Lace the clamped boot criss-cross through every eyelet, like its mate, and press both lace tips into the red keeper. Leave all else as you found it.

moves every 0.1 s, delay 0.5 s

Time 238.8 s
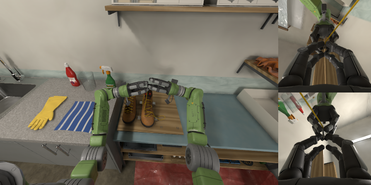C542 R513586361404477515496458409014t518483647i518513647m482514647r482487647e558617279 L506590360597478507503541591001t518509647i518492647m482493648r482504648e448634285

R510503497 L500508500504500506500t500492496i500513494m500515492r500484492
R519506495501500499500 L498517502508499512500t500491496i500514494m500516492r500483492
R525511494505500496500 L498521504509499515500
R526514494509500492500 L498521504509499515500m500516492r500483491
R524517494511501489500 L497522503510498516500i500514493
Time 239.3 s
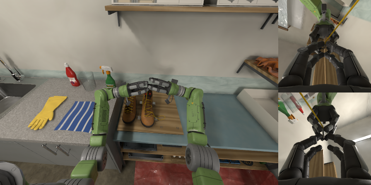C542 R513586361404477515496458409014t518485647i518515647m482515646r482485647e558617279 L506590360597478507503541591001t518509647i518492647m482493648r482504648e448634285

R521516494512501487500 L497522503510498517500
R519516493513500487500 L497521503510498517500
R518516493513500487500 L498521503510498516500
R518517494513501487500 L498522503509499516500
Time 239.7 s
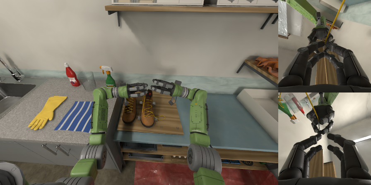C542 R520589360403481514494463407014t518485647i518515647m482515646r482485647e562617279 L505598362600493506496531595000t518509646i518493647m482493648r482504648e447632287

R519517494513501486500 L498521503509499517500
R519516493513500486500 L498521503510498517500
R518516493513500486500 L498522502510498516500
R518516493513501487500 L498522502509498516500
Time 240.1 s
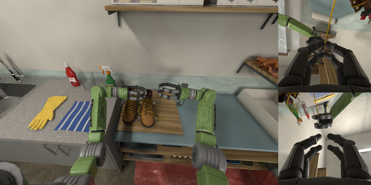C542 R529597357401497513488482402014t518485647i518515647m482515646r482485647e565617279 L503608364598515510488515598000t518509646i518493647m482493648r482504648e447631288

R518516493513501487500 L499521503510498516500
R519516493513501487500 L500521502510498517500
R519517493512500487500 L502520501509498516500
R518517493512500486500 L504517501510498516500
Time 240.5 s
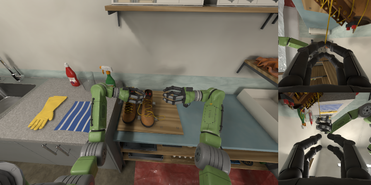C542 R536604355402514515485504401014t518485647i518515647m482515646r482485647e568617277 L502618366592536516484497599000t518509646i518493647m482493648r482504648e448632288

R518517493513501486500 L505516500510499516500
R518517493513501487500 L506514499510499517500
R518517493513501487500 L507514499510498517500
R517516493512500487500 L509513499510498516500
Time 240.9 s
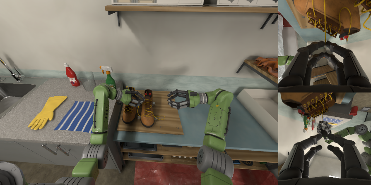C542 R544612352407529521486525404014t518485647i518515647m482515646r482485647e569619274 L501627367581554524485479597000t518509646i518493647m482493648r482504648e450633285

R515514493511500489500 L511513498509498516500
R509509496506500493500 L517513497508498515500
R504504498 L523511496508498513500
L526508495506499509500
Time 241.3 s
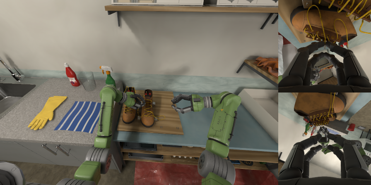C542 R551619350414543529492545411014t518485647i518515647m482515646r482485647e569622270 L502634368566567535490462592000t518509646i518493647m482493648r482504648e455635282

L525508495504499506500
L517510495
L509514496501500501500
L504515496
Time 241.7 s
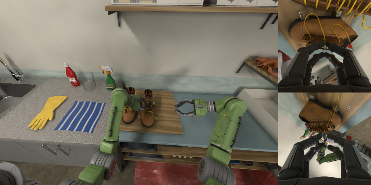C542 R556624348421550535499556417014t518485647i518515647m482515646r482485647e569625268 L507640368549575545498449586000t518509646i518493647m482493648r482504648e461637278

L502514497
R501500499 L501509498
hold
hold
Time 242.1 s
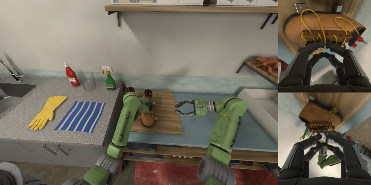C542 R556624348421550535499556417014t518485647i518515647m482515646r482485647e569625268 L515644366543576550501445583000t518509646i518493647m482493648r482504648e463639275

hold
hold
hold
hold
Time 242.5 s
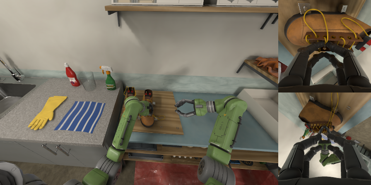C542 R556624348421550535499556417014t518485647i518515647m482515646r482485647e569625268 L515649366543576550501444583000t518509646i518493646m482493648r482504648e463640273

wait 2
L504501500
L506502500500501499500
L507502500
L507502499501502499500
L507501499501501500500
L507501500500500501500
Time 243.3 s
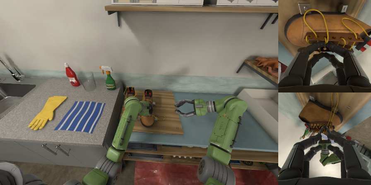C542 R556624348421550535499556417014t518485647i518515647m482515646r482485647e569625268 L515649366543575550501444583000t518509646i518493646m482493648r482504648e463640274

L507502500500500502500
L507502500500500503500
hold
hold
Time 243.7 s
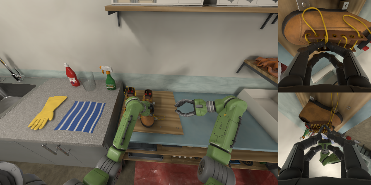C542 R556624348421550535499556417014t518485647i518515647m482515646r482485647e569625268 L518650366545575549502444583000t518509646i518493646m482493648r482504648e464640274

hold
hold
L504502499
hold
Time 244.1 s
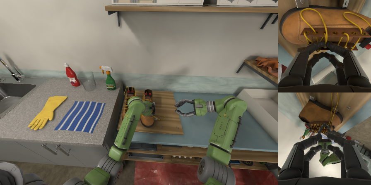C542 R556624348421550535499556417014t518485647i518515647m482515646r482485647e569625268 L520650366542576549504444583000t519509646i518493646m482493648r482504648e466639275

hold
hold
L504501499
hold
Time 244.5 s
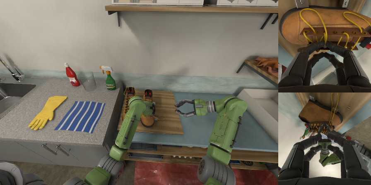C542 R556624348421550535499556417014t518485647i518515647m482515646r482485647e569625268 L520650366542576549504444583000t519509646i518493646m482493648r482504648e466639275

hold
hold
Lt500492497i500512495m500514493r500486493
Lt500498498i500504497m500505496r500496496
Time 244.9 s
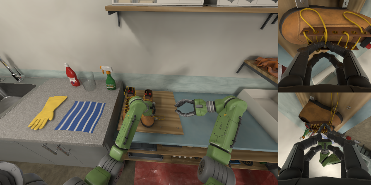C542 R556624349421550535499556417014t518485647i518515647m482515646r482485647e569625268 L520650366541576550504444583000t519509646i518493646m482493648r482504648e466639275

Lt500504500i500495500m500495499r500507499
Lt500506500i500492500m500492499r500511499
Li500492501
Lt499505501i500492501
Lt499504501i500492502
